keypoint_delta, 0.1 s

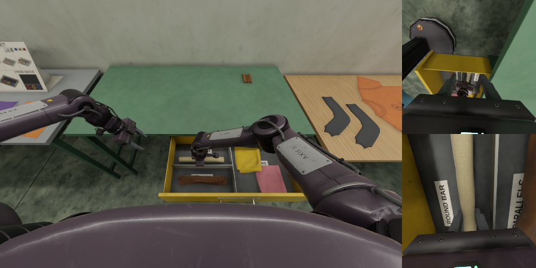R -5 787 333, 0 98 21, 0 21 -98, 28. L -281 555 323, 42 91 0, 0 0 100, 59. Base. Head 0 56. Camera 1495, 0 83 55, 100 0 0

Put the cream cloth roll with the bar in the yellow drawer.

R499500503500505482500498500 L500500500 B500500500
